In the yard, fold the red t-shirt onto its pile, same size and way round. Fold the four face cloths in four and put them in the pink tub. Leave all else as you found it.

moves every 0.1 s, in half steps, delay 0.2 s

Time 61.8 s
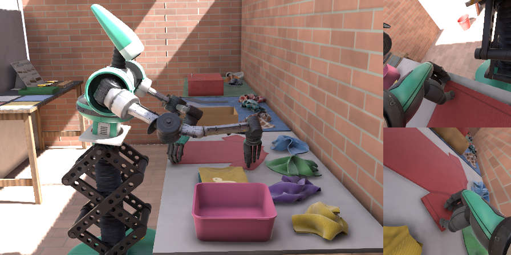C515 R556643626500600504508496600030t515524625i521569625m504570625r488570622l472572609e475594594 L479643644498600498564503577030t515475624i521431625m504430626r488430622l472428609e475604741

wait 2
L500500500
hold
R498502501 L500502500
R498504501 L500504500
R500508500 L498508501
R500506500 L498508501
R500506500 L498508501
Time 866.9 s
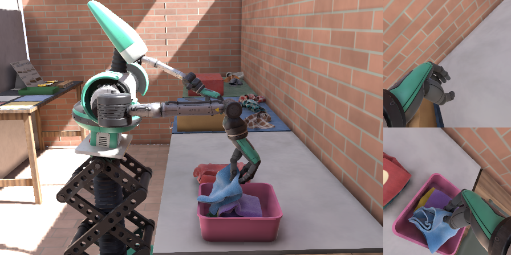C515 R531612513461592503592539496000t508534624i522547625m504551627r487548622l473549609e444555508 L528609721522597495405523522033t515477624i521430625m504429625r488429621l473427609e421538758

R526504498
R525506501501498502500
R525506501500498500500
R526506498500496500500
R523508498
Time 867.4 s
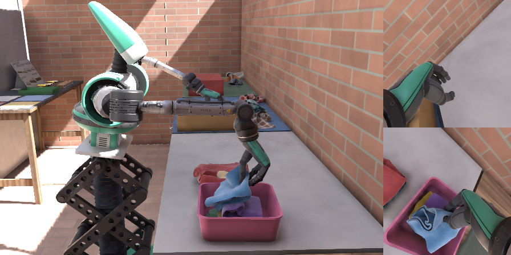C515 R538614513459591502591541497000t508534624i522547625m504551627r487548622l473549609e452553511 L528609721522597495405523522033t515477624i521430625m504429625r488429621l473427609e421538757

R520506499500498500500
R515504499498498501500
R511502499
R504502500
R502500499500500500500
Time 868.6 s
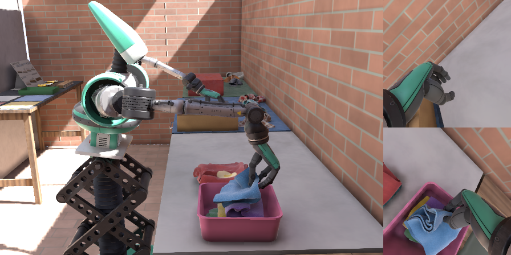C515 R545616513458591500591542500000t508534624i522547625m504551627r487548622l473549609e460553515 L528609721522597495405523522033t515477624i521430625m504429625r488429621l473427609e421538757

R505504502501510511500
R504504500500514513500
R504504500501516515500
R504504500501516515500
R505506502501516515500
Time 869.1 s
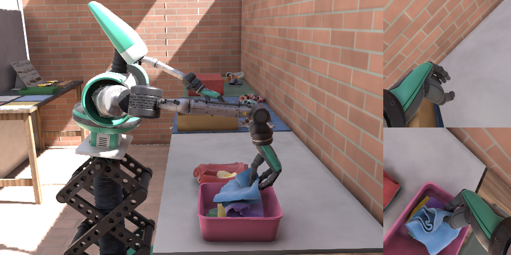C515 R545616513451587505587550492000t508534624i522547624m504550627r487548622l473549609e464553517 L528609721522597495405523522033t515477624i521430625m504429625r488429621l473427609e421538757

R504506500503516514500
R504504500503516514500
R504504500502514513500
R503504501503510510500
R502502499502506508500
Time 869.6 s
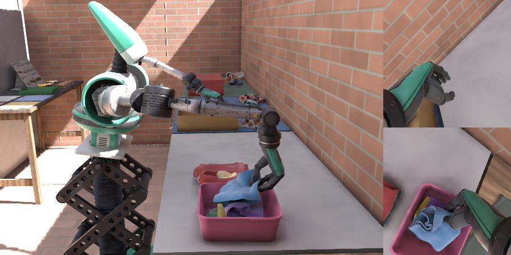C515 R546617513441580515577561482000t508534624i522546624m504550626r487548622l473549609e473554524 L528609721522597495405523522033t515477624i521430625m504429625r488429621l473427609e421538757

R500500500502504504500
hold
hold
hold
hold
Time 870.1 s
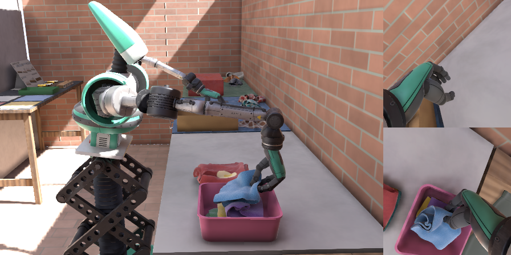C515 R546618514439577518574564479000t508534624i522546624m504550626r487548622l473549609e477556527 L528609721522597495405523522033t515477624i521430625m504429625r488429621l473427609e421538757

R500500500499500498500t511538482i497483491m501488493r500501500l499502500
R501498502498500496500t509522492i499499499m500500497r499509501l498508501
R503496501497500495500t508498499i500517502m500514500r499516501l498521501
R503496501498500492500t507486501i500524502m499525501r500522500l499522500
R503496501497500490500t507481501i499524499m500520499r501516500l500517499
R503496501497500490500t503484501r501509499l501509499
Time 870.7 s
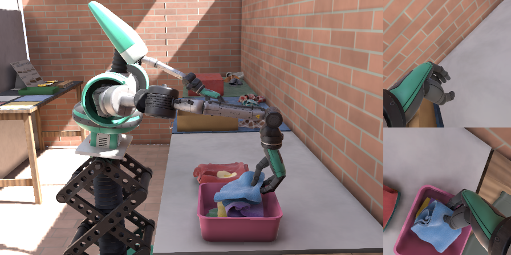C515 R547618514441579517576561479008t511535623i522557626m504559626r486560622l471563611e475555526 L528609721522597495405523522033t515477624i521430625m504429625r488429621l473427609e421538757

R501496502497500490500t501495500i500506499m500502499r501505499l502505499
R501496502497500490500t499500500
R502496499498502492500i500499500m500499500
R503496501498502492500i500499500l500501500
R503498501498500492500
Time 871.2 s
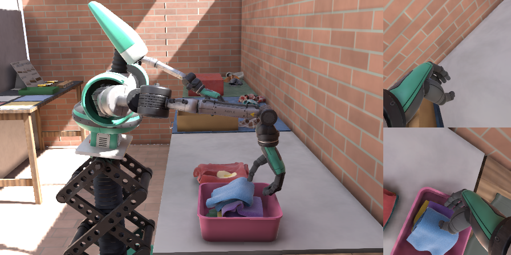C515 R548617514448584515581554478041t515519624i521575625m504575626r488574621l473576609e470554522 L528609721522597495405523522033t515477624i521430625m504429625r488429621l473427609e421538757

hold
R500498500499500498500
hold
hold
hold
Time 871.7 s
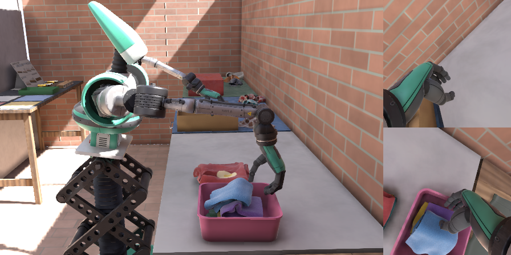C515 R548617514452586514583550477040t515519624i521575625m504575625r488575621l473577609e468553520 L528609721522597495405523522033t515477624i521430625m504429625r488429621l473427609e421538757

hold
R498488501498500496500
R496476500499500494500
R493466499498500492500
R489464501497500490500e472484483
R485468501496502491500
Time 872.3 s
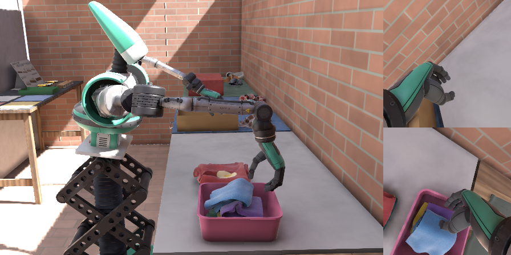C515 R548614514454588514585548476040t515519624i521575625m504575625r488575621l473577609e466552519 L529609721522597495405523522033t515477624i521430625m504429625r488429621l473427609e421538757

R478478500498502492500
R467488501499502494500
R462486500499502494500
R455488500497502495500
R451490499498500496500
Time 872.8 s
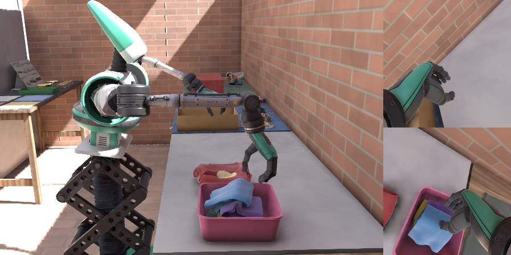C515 R542608514462591512588540474040t515519624i521575625m504575625r488575621l473577609e457551513 L528609721522597495405523522033t515477624i521430625m504429625r488429621l473427609e421538758

R451492499499500498500
R452496501499500498500
R452502501
R452506501
R452508501
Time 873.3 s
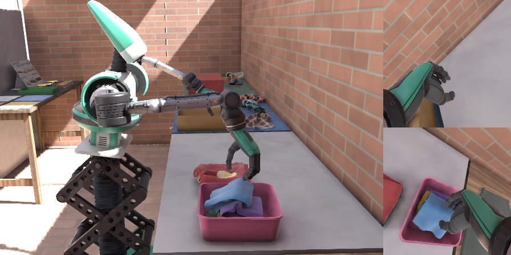C515 R530606514465593511589537473040t515519624i521575625m504575625r488575621l473577609e443555507 L528609721522597495405523522033t515477624i521430625m504429625r488429621l473427609e421538758

R453512503
R461516501e466530494
R471520501e474526497
R484524499e486516498
R496526500e491504500
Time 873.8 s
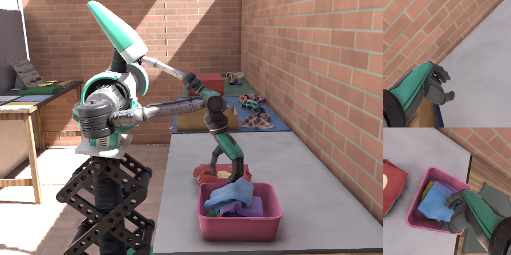C515 R519610515465593511589537473040t515519624i521575625m504574625r488575621l473577609e431562505 L528609721522597495405523522033t515477624i521430625m504429625r488429621l473427609e421538757

R498534501e496502500
R498534501e496504502
R499528498e498506501
R499522498
R499514498
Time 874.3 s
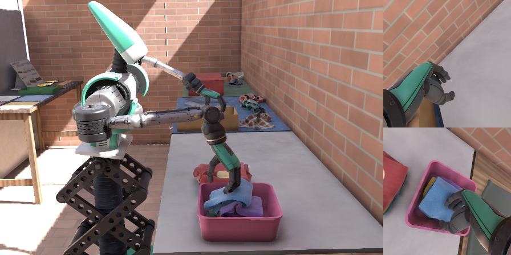C515 R517617515464593511589537473040t515519624i521574625m504574625r488575621l473577609e429564505 L528609721522597495405523522033t515477624i521430625m504429625r488429621l473427609e421538757

R500504500
hold
hold
R502500499
R504500498
R506502499
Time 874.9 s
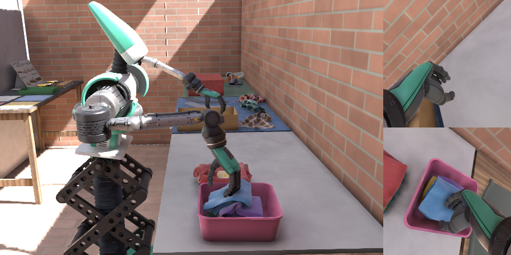C515 R517619515465593511589537473040t515519624i521574625m504574625r488575621l473577609e429565505 L528609721522597495405523522033t515477624i521430625m504429625r488429621l473427609e421538757

R508502498
R510500497i500500501
R510500497
R510500497
R510502497
